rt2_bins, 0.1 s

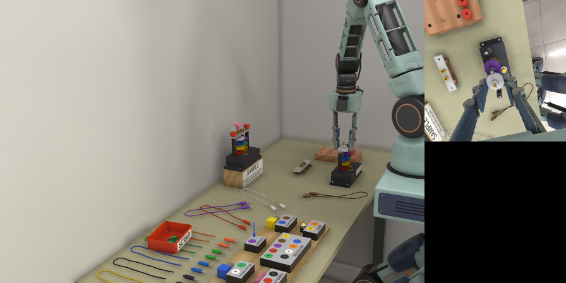R 313 -324 798, 1 0 -100, -100 1 -1, 35. Base. Camera -141 1310 1358, 49 -82 -31, -86 -50 -5

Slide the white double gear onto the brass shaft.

0 128 128 125 128 128 128 206 128 128 128
